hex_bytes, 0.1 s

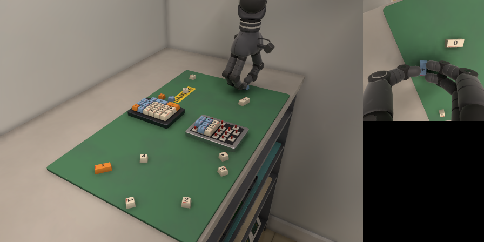R 195 436 868, 0 100 0, -78 0 -62, 9, tips 0 -17 159, 15 14 160, -15 14 160. Base. Camera 458, -1 55 83, 100 1 0

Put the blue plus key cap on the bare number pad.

7FF80073E800800800FFF800800800800800800800800800800800800
